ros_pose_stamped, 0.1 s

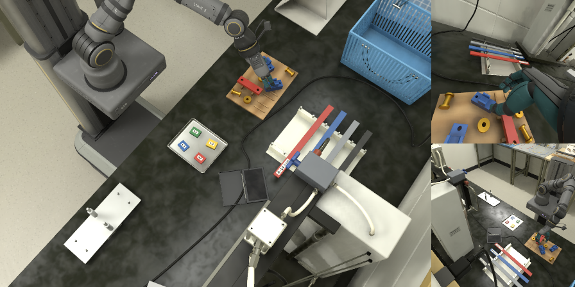R 542 285 42, 22 31 -93, 81 -59 0, 38, tips 13 14 105, 18 65 105, 3 65 106. Base. Camera 844 -367 1222, -23 29 -93, 78 62 0
pose: {position: {x: 0.5424, y: 0.2850, z: 0.0421}, orientation: {x: -0.875, y: -0.444, z: -0.171, w: 0.088}}
gripper: {position: 0.0384}
thumb: {thumb_x: 0.0125, thumb_y: 0.0139, thumb_z: 0.1046}
index: {index_x: 0.0177, index_y: 0.0648, index_z: 0.1054}
middle: {middle_x: 0.0033, middle_y: 0.0650, middle_z: 0.1055}
base: {forward: 0.0000, left: 0.0000, turn_left: 0.000}

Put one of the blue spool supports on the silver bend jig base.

pose: {position: {x: 0.5471, y: 0.2903, z: 0.0377}, orientation: {x: -0.875, y: -0.444, z: -0.171, w: 0.088}}
thumb: {thumb_x: 0.0126, thumb_y: 0.0143, thumb_z: 0.1046}
index: {index_x: 0.0177, index_y: 0.0641, index_z: 0.1054}
middle: {middle_x: 0.0033, middle_y: 0.0643, middle_z: 0.1055}
base: {forward: 0.0001, left: 0.0000, turn_left: 0.000}
